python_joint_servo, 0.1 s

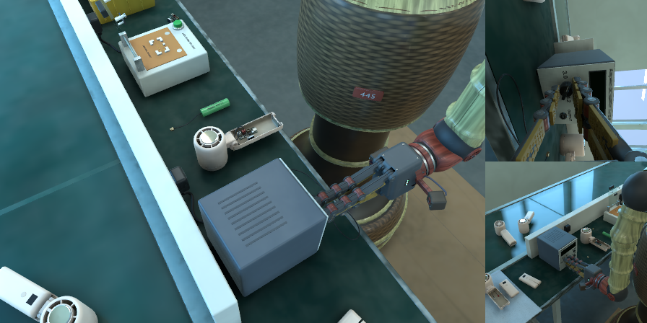R joints -29 29 81 73 76 -83 97, 501 -43 56, 67 -73 -13, 3 -15 99, 22. Torso joints 246. Camera 823 -65 656, -53 -19 -82, -28 96 -4
arm.servo_j([-0.508, 0.502, 1.414, 1.278, 1.326, -1.452, 1.700])
arm.gripper.move(0.022)
torso.move(0.246)

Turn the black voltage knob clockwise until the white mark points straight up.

arm.servo_j([-0.493, 0.434, 1.492, 1.261, 1.265, -1.434, 2.023])
arm.gripper.move(0.013)
